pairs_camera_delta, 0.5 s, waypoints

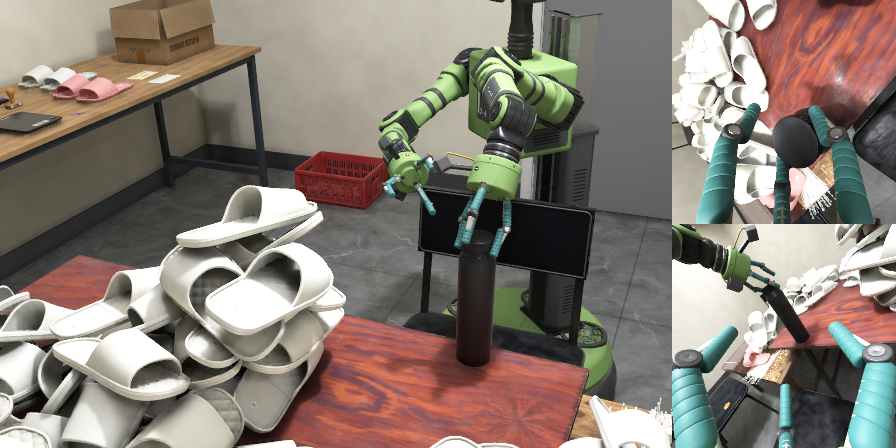R 176 -65 1560, 11 43 -90, -99 10 -8, 102. L 231 32 1242, -32 94 -14, -49 -3 87, 61. Camera 826, -6 -90 -43

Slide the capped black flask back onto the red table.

R: position x=+0 y=-1 z=+1 rotation rx=+0.0 ry=-0.2 rz=+0.4 grip=+1 | L: position x=+1 y=-1 z=+0 rotation rx=+0.3 ry=+0.0 rz=+0.0 grip=+30
